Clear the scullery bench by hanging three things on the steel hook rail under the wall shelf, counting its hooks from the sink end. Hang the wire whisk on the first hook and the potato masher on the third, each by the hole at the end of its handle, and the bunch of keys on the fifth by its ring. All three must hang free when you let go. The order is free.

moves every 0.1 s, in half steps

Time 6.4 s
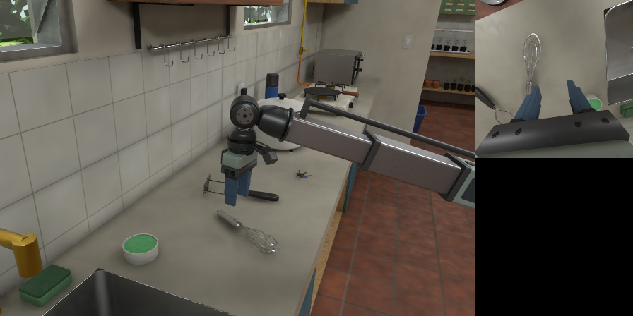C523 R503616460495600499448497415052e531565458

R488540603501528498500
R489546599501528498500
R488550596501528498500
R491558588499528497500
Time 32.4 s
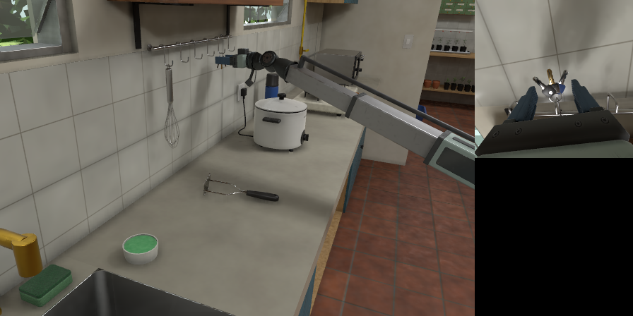C523 R484554647414506551449500414067e552558602

hold
hold
R517502485496500502489
R535506470491498503500
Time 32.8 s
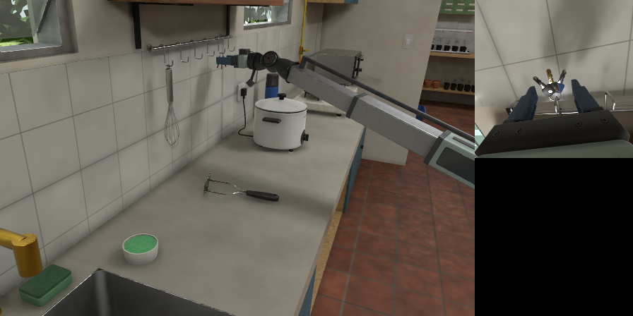C523 R487555645414506550450498414067e553558601

R540510459479498503500
R536516457469498503500
R533518455464498503500
R530522453464498503500
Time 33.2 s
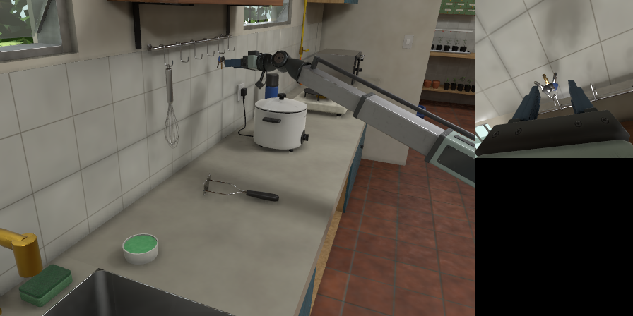C523 R495558635413515546451477416056e562557594

R528522451463500501500
R526522450463500501500
R525524449463502501500
R524526451464502500500
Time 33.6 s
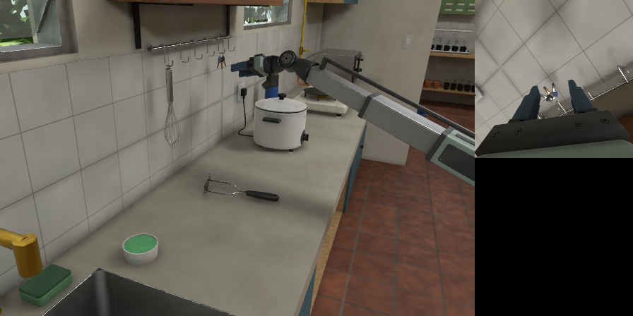C523 R501563624413527541451454426056e568556586

R523526448462504499500
R520526449463506497500
R520528449463506497500
R520528453463506497500
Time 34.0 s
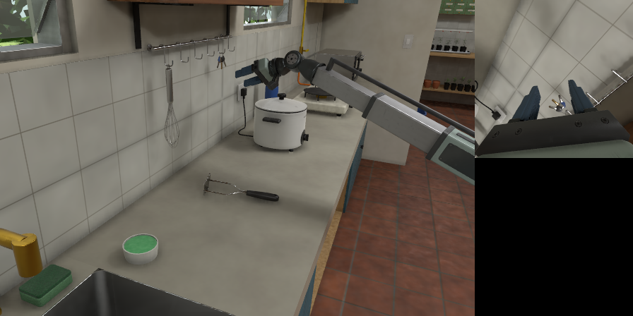C523 R505569613415539536447436444056e572555578

R518528452463508497500
R516528451465510495500
R515528450465512495500
R515528450466512494500
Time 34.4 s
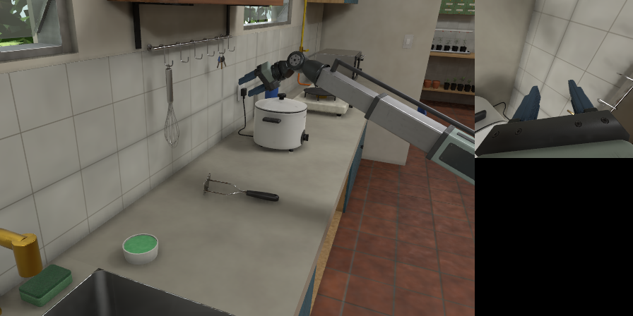C523 R509576602419551530441426468056e574555571

R515528452466512494500
R515530452467514492500
R513530453468514493500
R511530452468516493500
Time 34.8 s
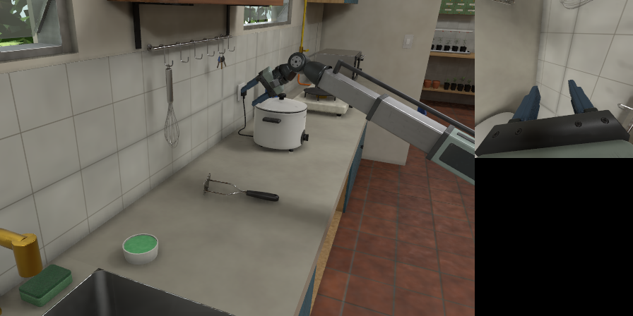C523 R512582592425562525435424494056e574555564

R510530453468518490500
R510530456469518489500
R511530455469518489500
R510530453471520490500
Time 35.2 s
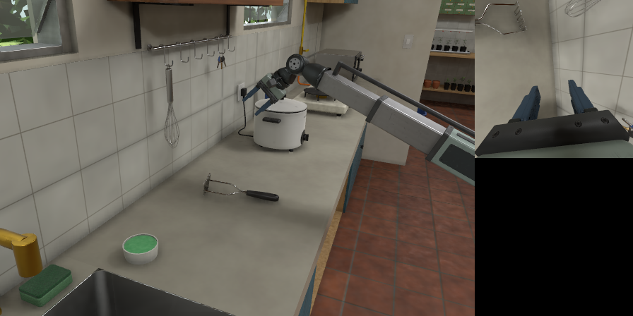C523 R515589581434572519431431520056e572555558

R507530454472522488500
R508532457473522486500
R506532458475522488500
R506530458476522486500
